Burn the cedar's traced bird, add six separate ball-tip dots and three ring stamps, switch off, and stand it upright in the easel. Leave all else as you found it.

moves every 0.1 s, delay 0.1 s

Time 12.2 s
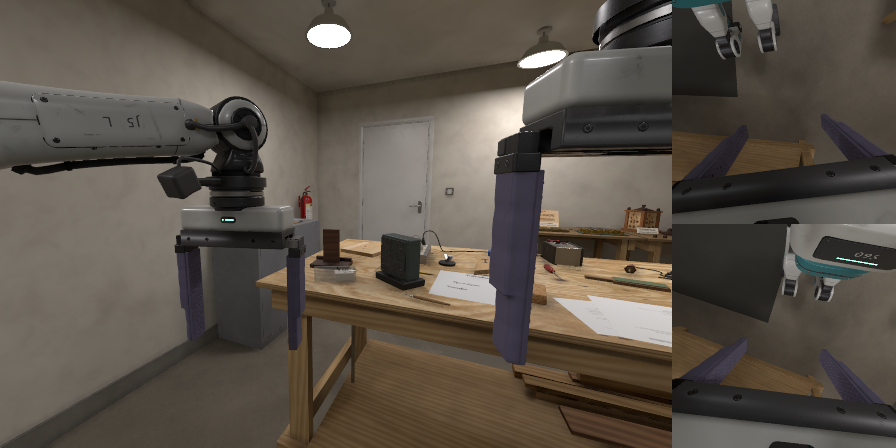C508 R545529290500600500402500518128e590486235 L470551336500600500402500517128e418497284 E509507

hold
R500498500 L500498500
R500494500e500494500 L500494500e500494500
R500489500e500488500 L500489500e500488500
R500484500e501483500 L500483500e500483500
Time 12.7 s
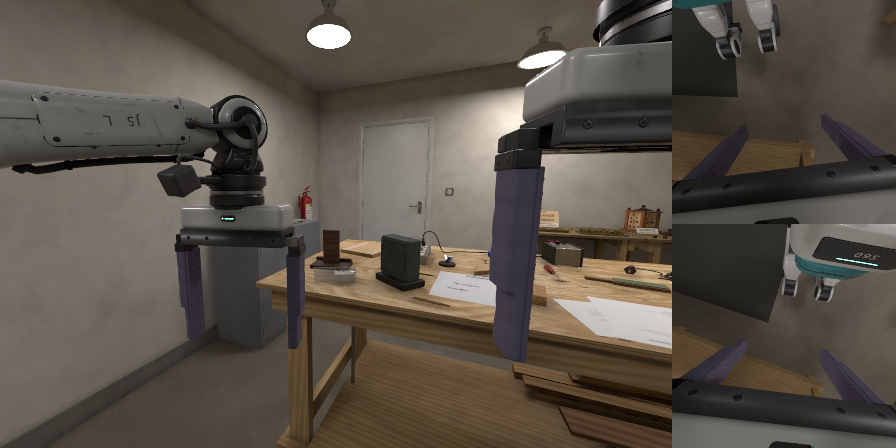C508 R545528290500600500402500518128e590486235 L470551336500600500402500517128e418497284 E509507

R500479500e500480500 L500479500e500480500
R500475500e499478500 L500475500e501478500
R500475500e499479500 L500475500e501478500
R500477500e499479500 L500477500e501479500
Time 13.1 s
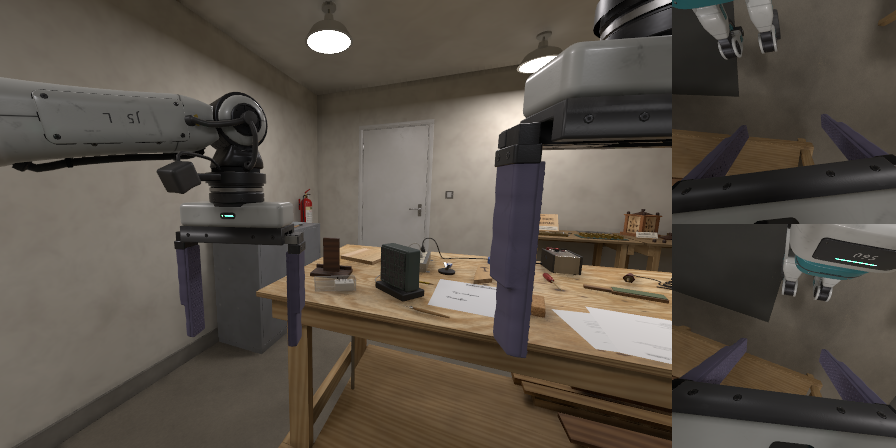C508 R545527290500600500402500518128e589486235 L470550336500600500402500517128e418496284 E509507

R500479500e500480500 L500479500e500480500
R500481500e500480500 L500481500e500480500
R500481500e500480500 L500481500e500480500
R500481500e501480500 L500481500e500480500
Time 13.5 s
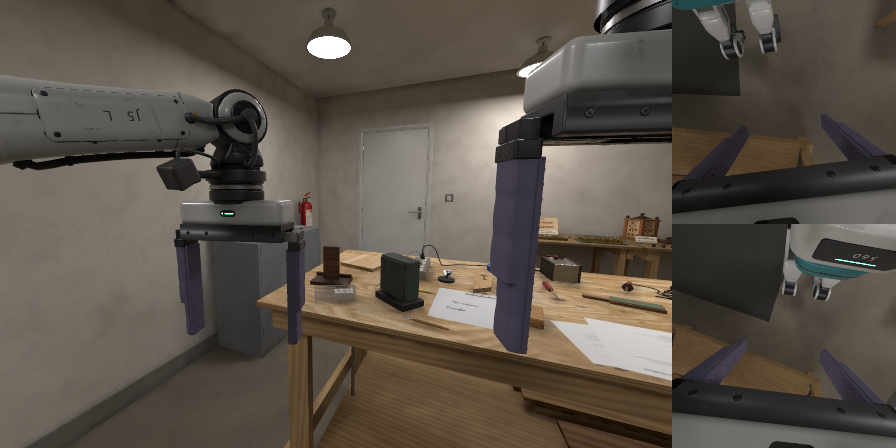C508 R545527290500600500402500518128e589486235 L470549336500600500402500517128e418496283 E509507

R500480500e501480500 L500480500e500480500
R500480500e500480500 L500480500e500480500
R500480500e500480500 L500480500e500480500
R500480500e500480500 L500480500e500480500
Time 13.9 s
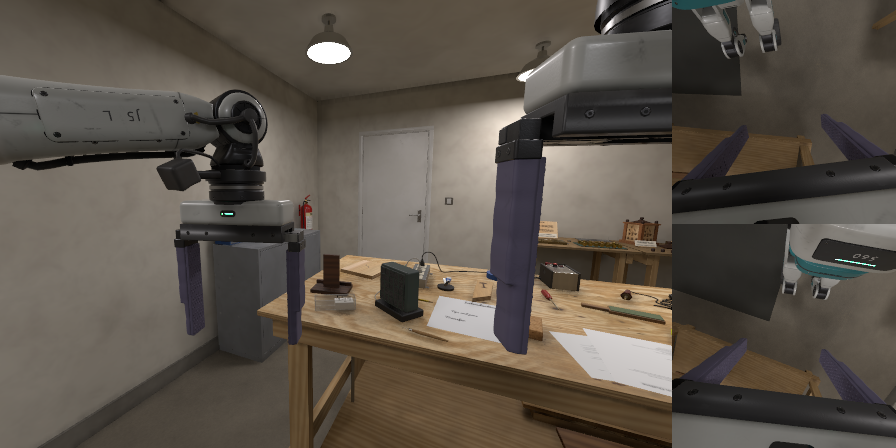C508 R545527290500600500402500518128e589486235 L470549336500600500402500517128e418496283 E509507

R500480500e500480500 L500481500e500480500
R500480500e500480500 L500480500e500480500
R500481500e500480500 L500480500e500480500
R500481500e500480500 L500481500e500480500
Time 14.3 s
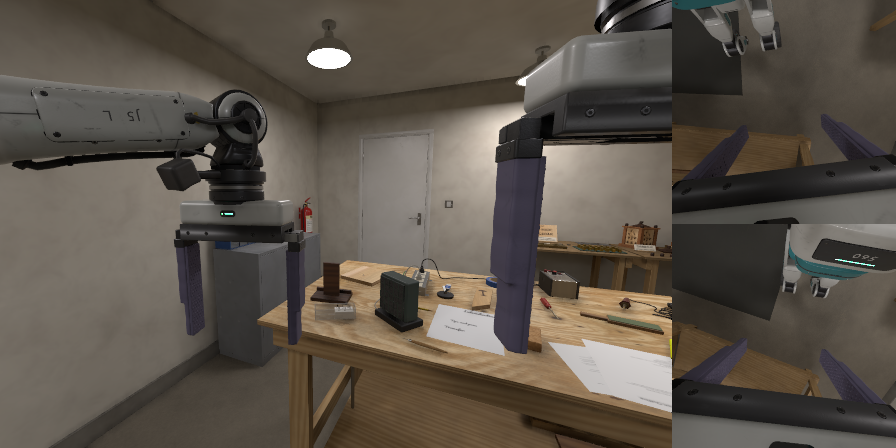C508 R545527290500600500402500518128e589487235 L470549336500600500402500517128e418497283 E509507

R500481500e500480500 L500482500e499480500
R500483500e501480500 L500483500e499481501
R500488500e503483499 L500487500e498483501
R500494500e502490500 L500494500e499490500
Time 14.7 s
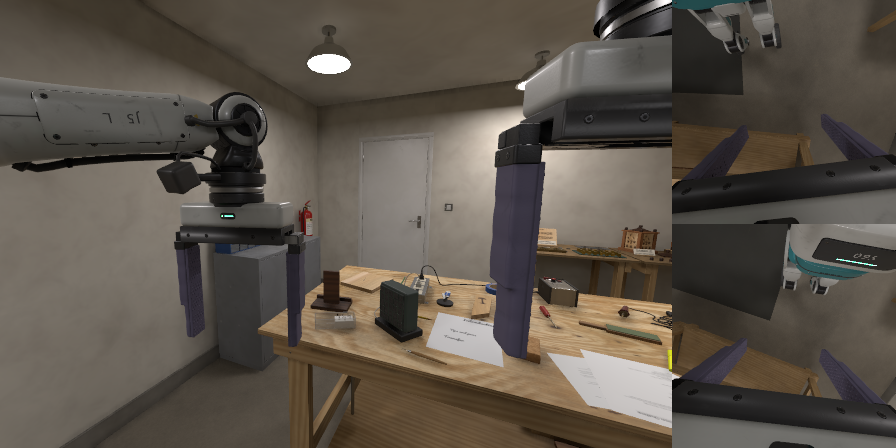C508 R545529290500600500402500518128e590486235 L470551336500600500402500517128e418497284 E509507

hold
hold
hold
hold
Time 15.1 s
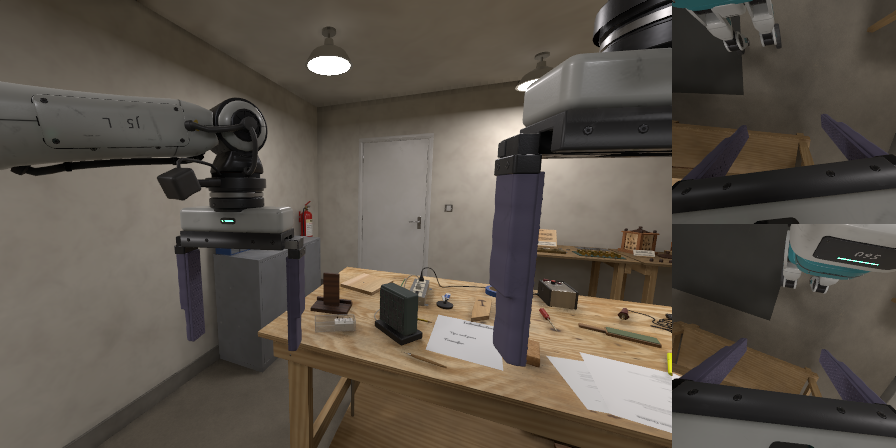C508 R545529290500600500402500518128e590486235 L470551336500600500402500517128e418497284 E509507

hold
B501500501
B505500505
B512500511
B518500516
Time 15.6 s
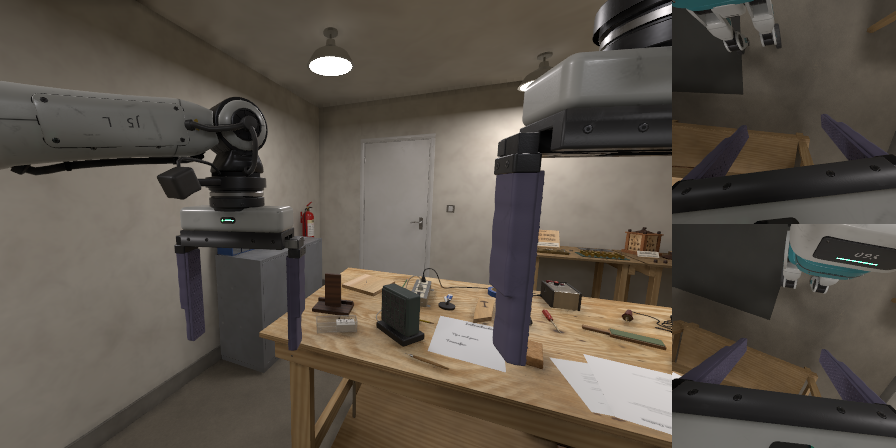C508 R545529290500600500402500518128e590486235 L470551336500600500402500517128e418497284 E509507

B524501521
B530501527
R499500501 B536501532
B541501537
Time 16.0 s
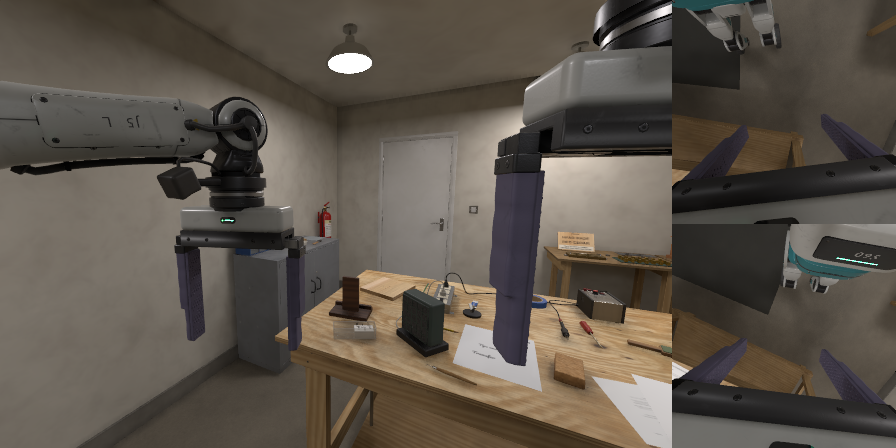C508 R545529290500600500402500518128e590486235 L470551336500600500402500517128e418497284 E509507

B545502541
L499500500 B549502545
B554502549
B558503552
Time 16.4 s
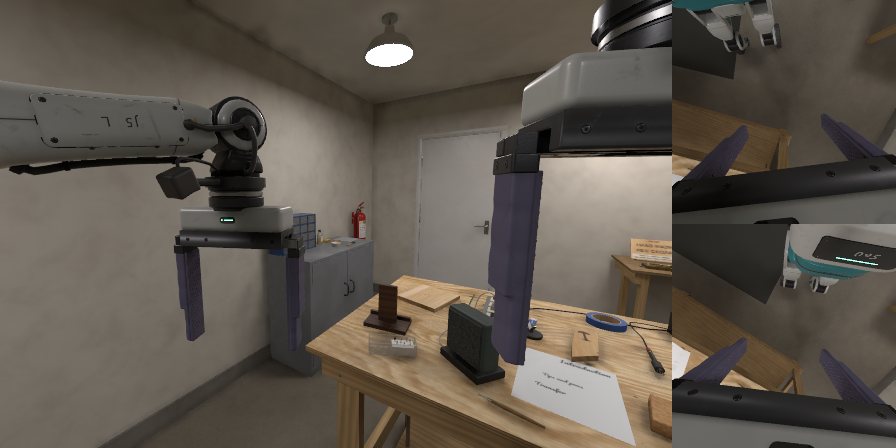C508 R545529290500600500402500518128e590486235 L470551336500600500402500517128e417497284 E509507

B562503555
R499500501 B565503558
B567504561
B568505563
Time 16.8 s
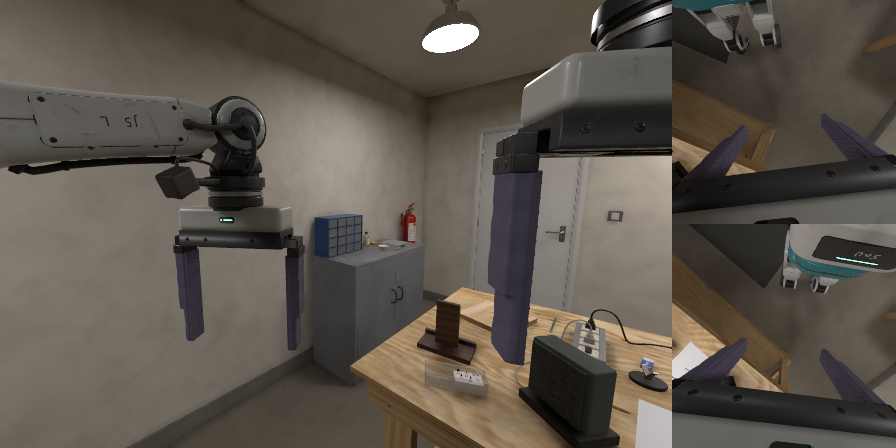C508 R545529290500600500402500518128e589486235 L470551336500600500402500517128e417497283 E509507

B570504564
B572504565
B572504565
B572505565
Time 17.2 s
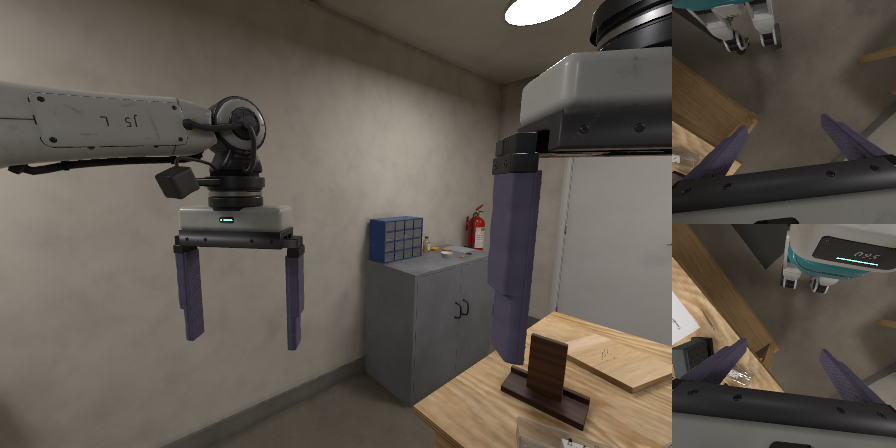C508 R545529290500600500402500518128e589486235 L470551336500600500402500517128e417497283 E509507

L498500500 B571505565
B570504564
B569504563
B567504561
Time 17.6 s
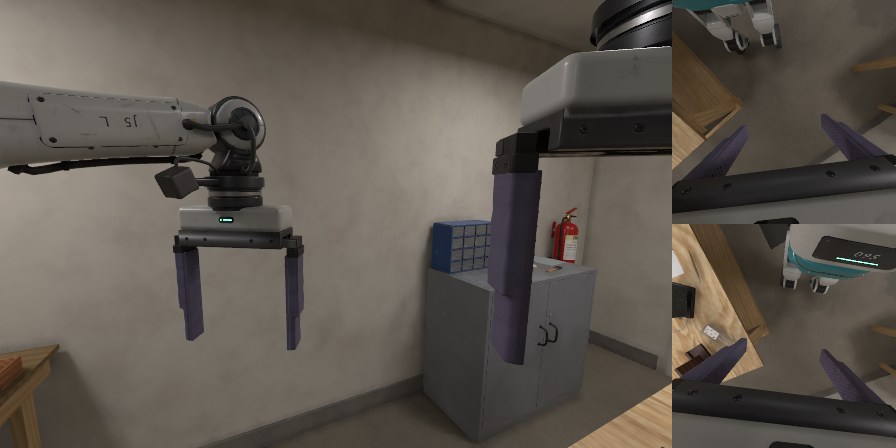C508 R545529290500600500402500518128e589486235 L469551336500600500402500517128e417497283 E509507

B564503558
B561503555
B558503552
B554502549
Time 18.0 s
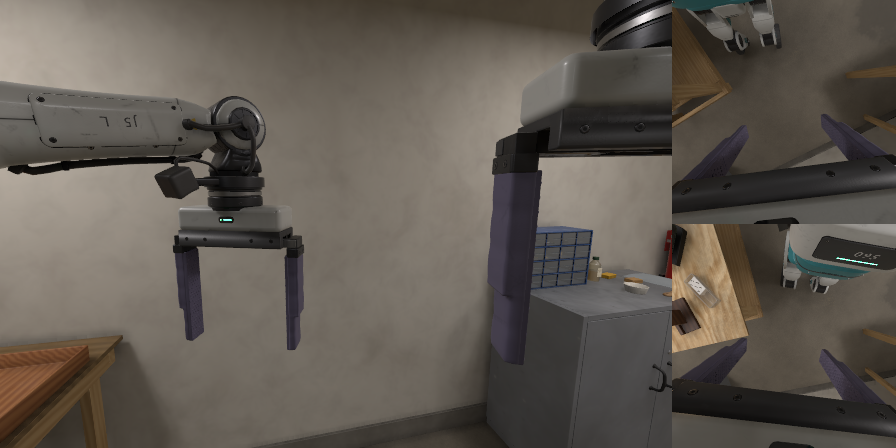C508 R545529290500600500402500518128e589486235 L469551336500600500402500517128e417497283 E509507

L500500500 B549502545
B545502541
B540501536
B535501531
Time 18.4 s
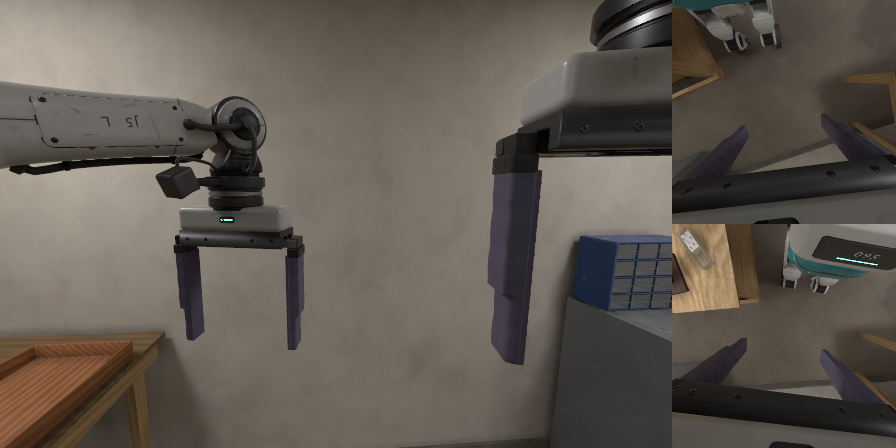C508 R545529290500600500402500518128e590486235 L470551336500600500402500517128e417497283 E509508

B529501526
B523501522
L500499499 B517500516
R501499498 L501499499 B512500510
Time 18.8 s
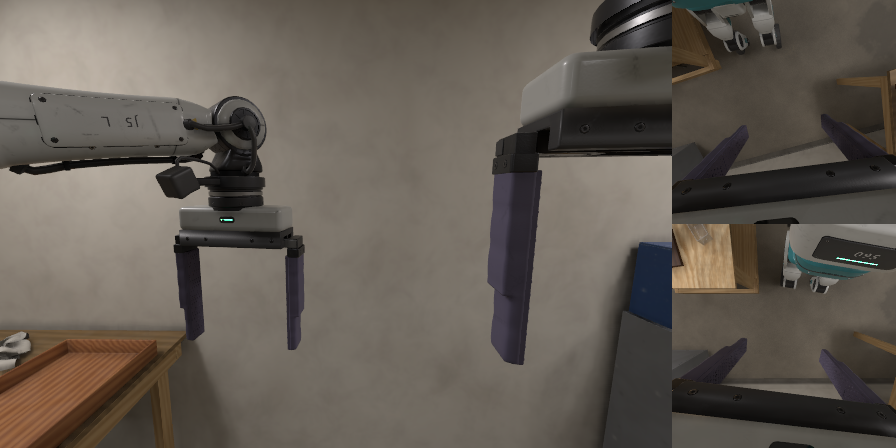C508 R545529290500600500402500518128e590486235 L470551336500600500402500517128e418497283 E509508

B506500505
B503500500
B504500495
B509500490
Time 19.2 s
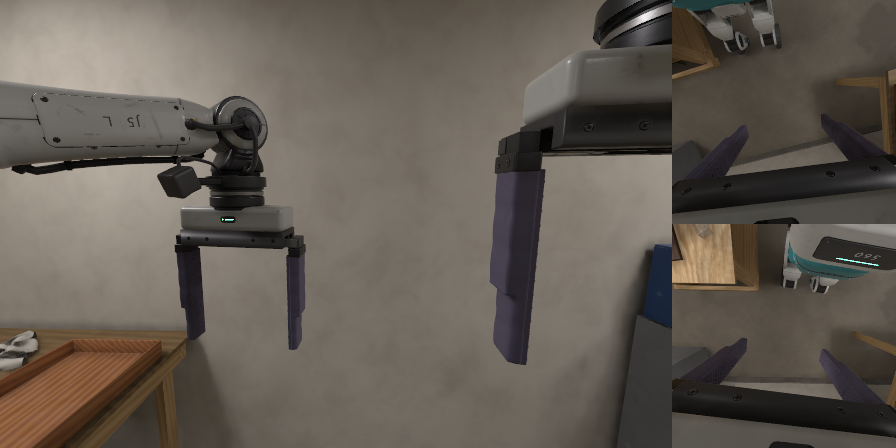C508 R545528290500600500402500518128e590486235 L470551336500600500402500517128e418497284 E509507

B515499485
B520499481
B524500477
L501500500 B528500472
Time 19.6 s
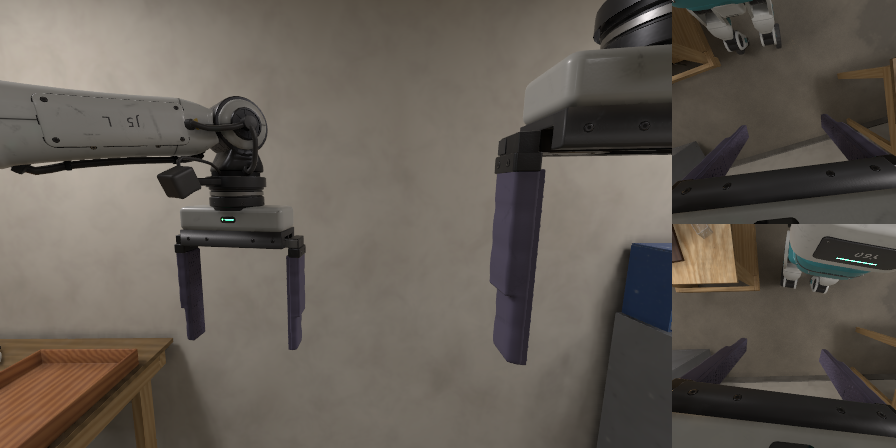C508 R545529290500600500402500518128e590486235 L470551336500600500402500517128e417497284 E509507

B533499468
B537498464
B541498459
B544498455
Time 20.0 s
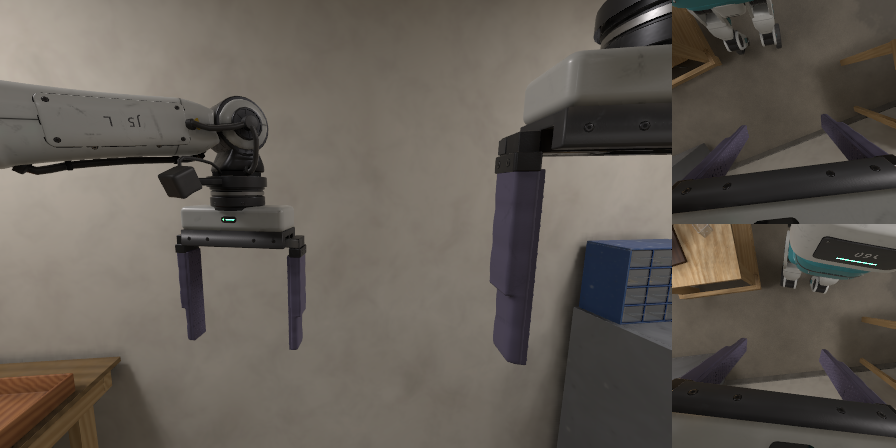C508 R545529290500600500402500518128e590486235 L470551336500600500402500517128e418497284 E509507

B548498452
B552498449
L501501501 B555498446
B557497443
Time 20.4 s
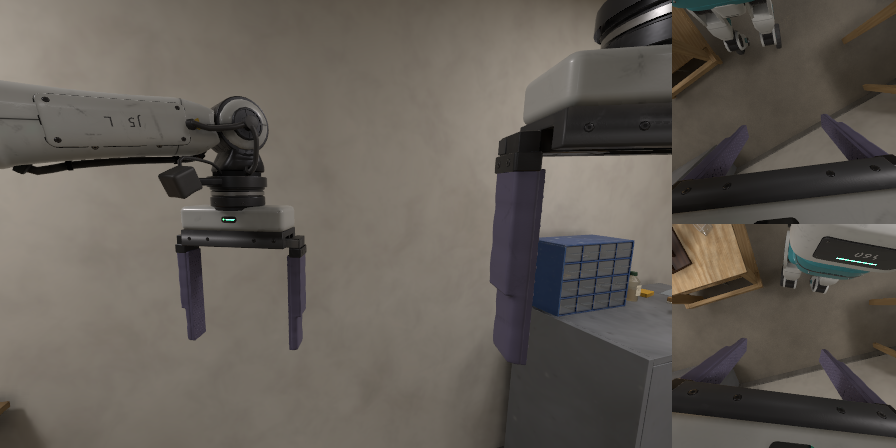C508 R545529290500600500402500518128e589486234 L470551336500600500402500517128e416497279 E509507

R501500500 L501500500 B560496440
B563496437
B566496434
B568496433
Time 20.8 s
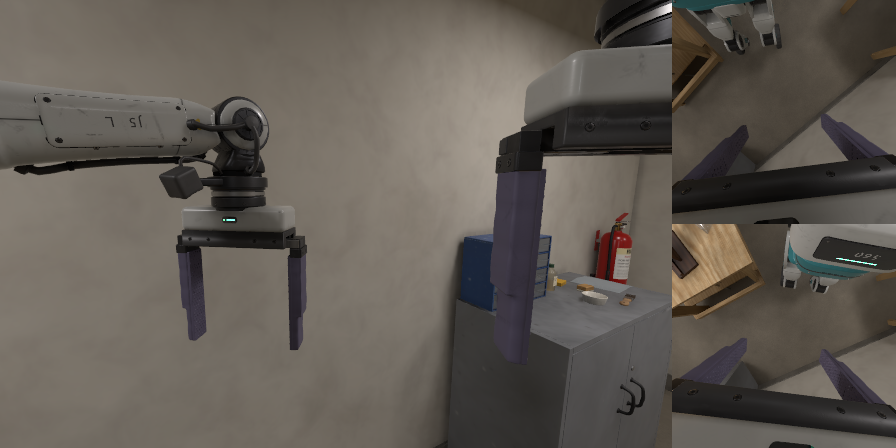C508 R546528290500600500402500518128e590486235 L470551336500600500402500517128e418497284 E509507

B569496431
B570495430
R501500499 B572495428
B573495427
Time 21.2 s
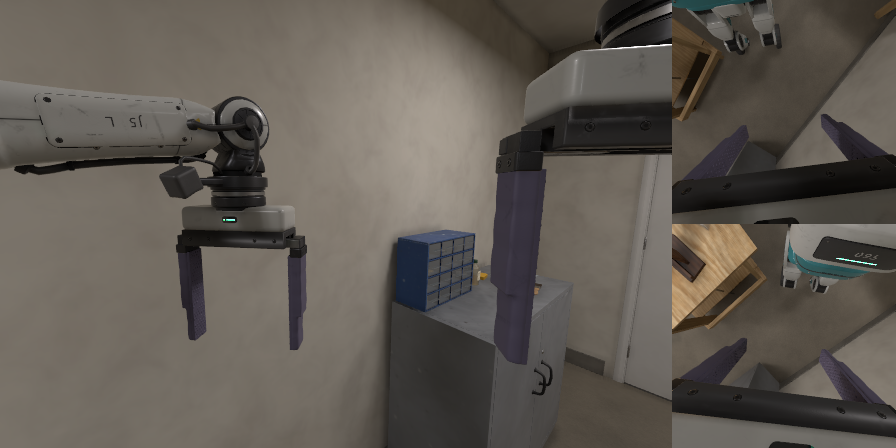C508 R546528290500600500402500518128e590486235 L470551336500600500402500517128e418497284 E509507

B573495427
B574495427
B574495426
B573495427
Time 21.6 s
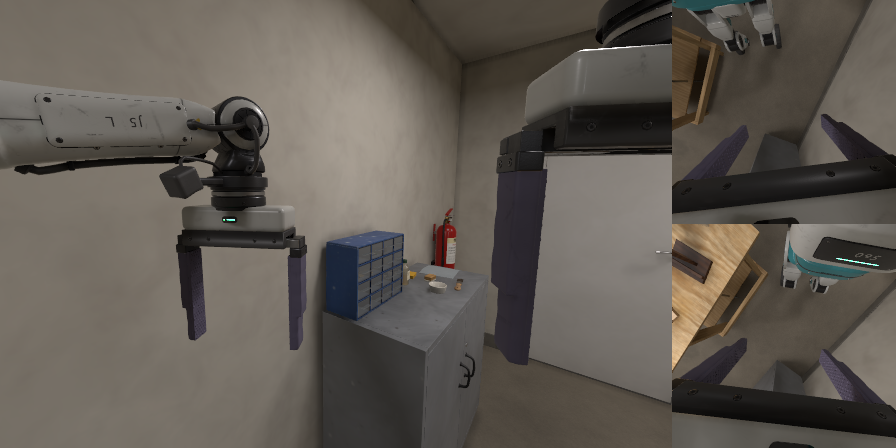C508 R546528290500600500402500518128e590486235 L470551336500600500402500517128e418497284 E509507

L501500500 B572495428
R501500499 B572495428
B571496429
B570496431
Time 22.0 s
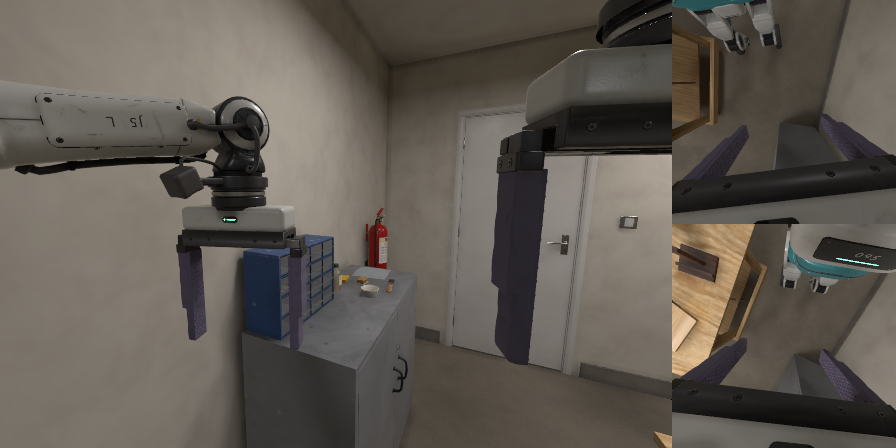C508 R546529290500600500402500518128e590486234 L470551336500600500402500517128e418497284 E509507

B568496433
B565496434
B563496436
B561496439
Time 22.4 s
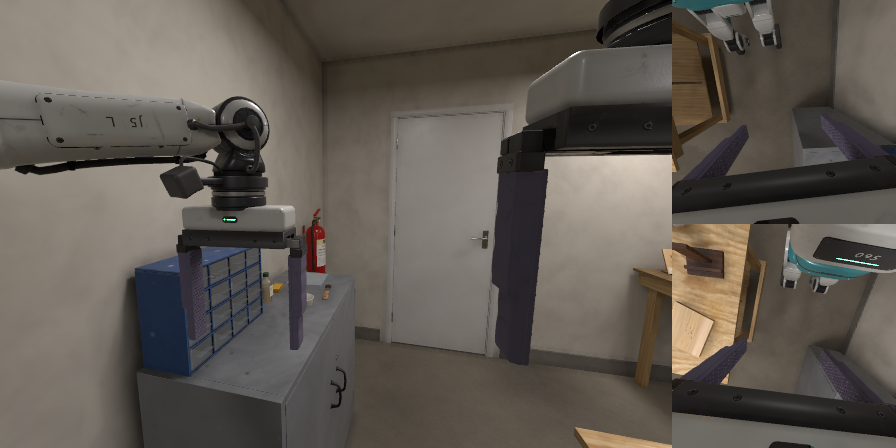C508 R546529290500600500402500518128e590486234 L470551336500600500402500517128e418497284 E509508

R500500500 B558497442
B555497445
B552498449
B549498452
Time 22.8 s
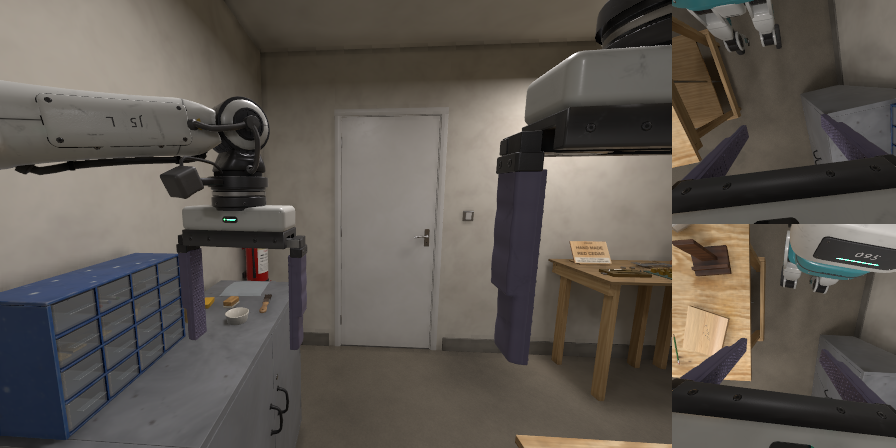C508 R546529290500600500402500518128e590486235 L470551336500600500402500517128e418497284 E509508

B545498455
B541498459
B537499463
L499499499 B533499467
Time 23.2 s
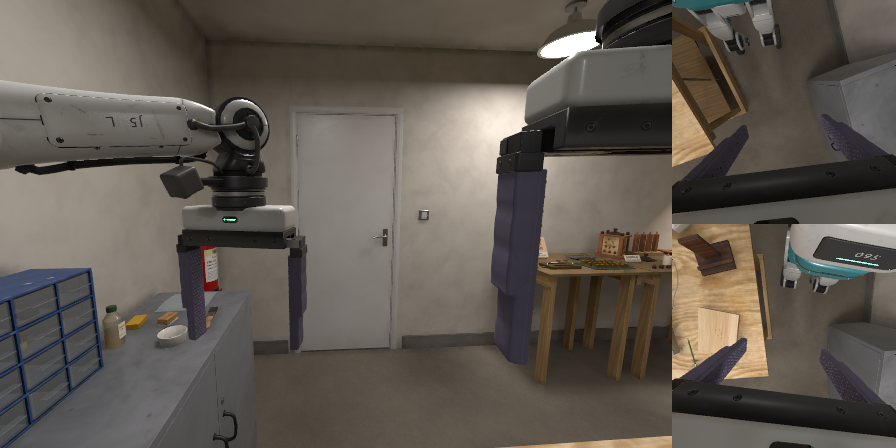C508 R546529290500600500402500518128e590486234 L470551336500600500402500517128e418497284 E509508

B528499472
B524500476
B520500480
B515500485
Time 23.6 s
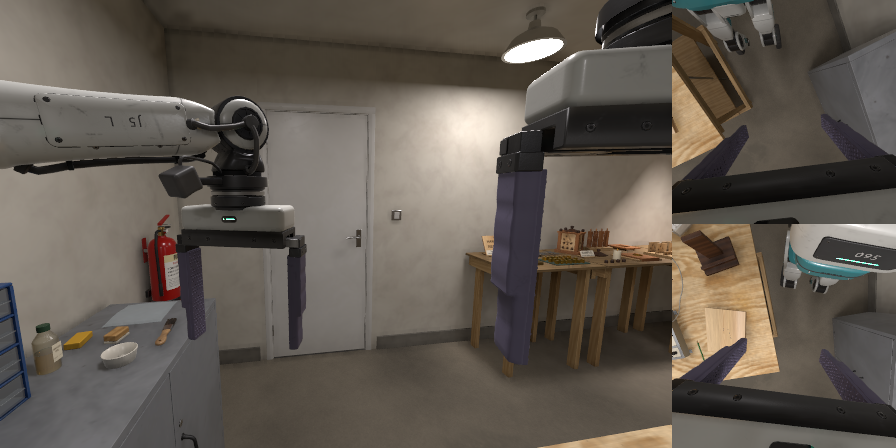C508 R546529290500600500402500518128e590486235 L470551336500600500402500517128e418497284 E509507

R499500500 L499500499 B511500490
B506500494
hold
hold
